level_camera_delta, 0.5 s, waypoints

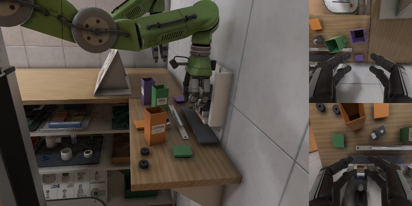R 137 269 643, -1 100 0, -14 0 99, 33, tips 18 -25 147, 18 24 147, -18 16 145, -18 -17 145. L 26 190 949, 10 99 1, -11 0 99, 46, tips 18 31 147, 18 -31 147, -18 -31 147, -18 31 147. Base. Camera 404, 1 40 92, 100 -2 0

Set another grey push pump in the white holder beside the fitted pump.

R500525500500499498499t500501500i500500500m500488495r500513495 L500500500500500500501t500500500i500500500m500500500r500500500 B500500500
